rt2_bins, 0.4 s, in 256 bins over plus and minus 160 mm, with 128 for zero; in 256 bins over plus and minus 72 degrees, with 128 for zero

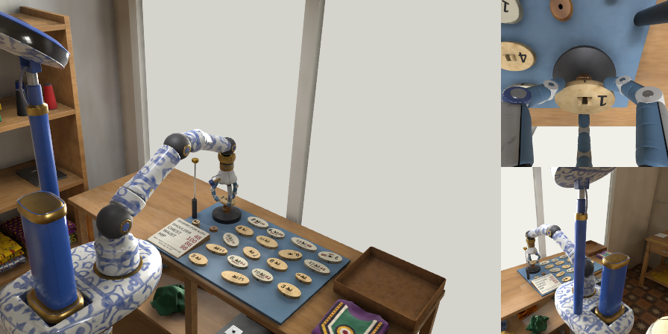R 665 69 950, 1 -1 -100, 50 87 0, 61, tips 0 -38 146, 34 19 146, -34 19 147. Base. Camera -672 -1130 1960, 70 57 -43, 64 -77 4

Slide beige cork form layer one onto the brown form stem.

0 128 127 119 128 128 128 156 128 126 128 132 130 129 124 130 129 128 128 128
